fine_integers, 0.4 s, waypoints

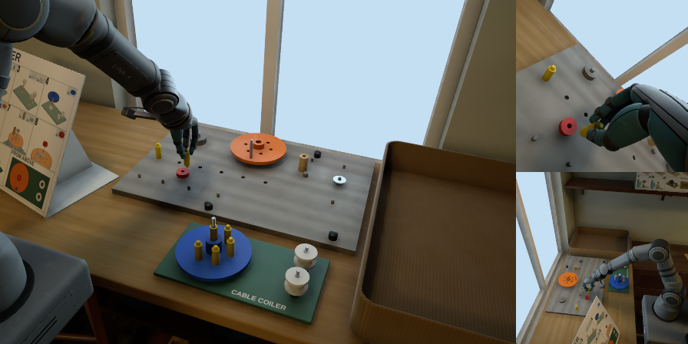R 526 -87 92, 1 1 -100, 100 -2 1, 8, tips 13 27 104, 20 47 106, 5 49 105. Base. Camera -211 -500 613, 78 26 -56, 34 -94 4
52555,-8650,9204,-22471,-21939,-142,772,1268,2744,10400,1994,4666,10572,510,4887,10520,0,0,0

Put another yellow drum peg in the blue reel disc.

39029,-18337,9582,-23037,-21394,-75,0,1269,3293,10300,1895,4316,10472,472,4661,10456,2,-1,0
